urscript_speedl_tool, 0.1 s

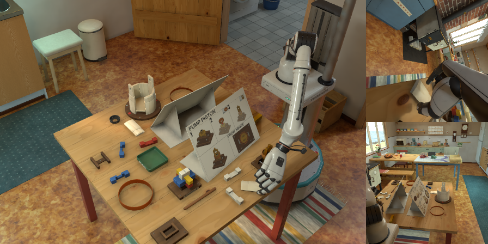R 360 1429 1130, -49 87 8, -16 0 -99, 42, tips 21 23 177, 21 110 178, 9 62 105, -14 56 92, -30 56 82. Base. Camera 1464, 0 68 74, 100 0 0

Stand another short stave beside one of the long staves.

speedl(in_tool([-0.021, -0.001, -0.039, 0.00, 0.04, -0.01]), a=5)
rq_move(177)
set_thumb([0.000, 0.000, 0.000])
set_index([0.000, 0.000, 0.000])
set_middle([0.000, 0.000, 0.000])
set_ring([0.000, 0.000, 0.000])
set_little([-0.004, -0.005, 0.013])
set_base([0.000, 0.000, 0.00])
